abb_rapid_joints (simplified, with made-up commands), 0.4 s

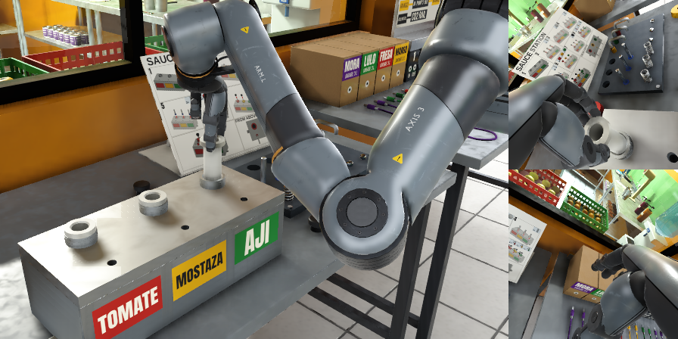R joints 12 79 31 132 74 -113 56, 432 -396 466, -1 0 -100, 90 -43 -1, 96, tips 17 -13 122, 29 106 123, 6 107 125, -18 107 121. L joints 2 45 9 129 75 -90 -25, 461 271 213, 1 0 -100, -53 85 0, 37, tips 16 -19 123, 26 -72 124, 6 -72 124, -14 -43 57. Torso joints 691. Base. Camera -67 907 543, 51 -74 -43, -82 -58 3
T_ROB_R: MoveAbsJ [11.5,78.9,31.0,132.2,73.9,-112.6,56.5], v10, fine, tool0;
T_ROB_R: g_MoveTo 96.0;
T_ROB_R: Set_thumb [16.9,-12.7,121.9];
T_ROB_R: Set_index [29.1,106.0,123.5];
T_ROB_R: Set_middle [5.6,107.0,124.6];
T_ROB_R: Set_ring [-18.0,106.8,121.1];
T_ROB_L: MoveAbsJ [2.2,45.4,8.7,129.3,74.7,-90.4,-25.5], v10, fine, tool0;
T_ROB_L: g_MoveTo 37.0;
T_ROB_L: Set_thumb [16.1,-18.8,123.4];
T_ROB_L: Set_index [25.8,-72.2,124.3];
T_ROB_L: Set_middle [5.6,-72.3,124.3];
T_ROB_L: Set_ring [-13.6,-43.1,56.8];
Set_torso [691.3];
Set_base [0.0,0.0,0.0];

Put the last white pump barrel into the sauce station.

T_ROB_L: MoveAbsJ [-0.9,44.0,5.9,127.9,71.3,-86.6,-28.8], v100, fine, tool0;
T_ROB_L: g_MoveTo 22.1;
T_ROB_L: Set_thumb [16.9,-34.7,120.4];
T_ROB_L: Set_index [24.9,-64.0,122.5];
T_ROB_L: Set_middle [5.6,-64.7,122.2];
T_ROB_L: Set_ring [-13.5,-43.2,56.8];
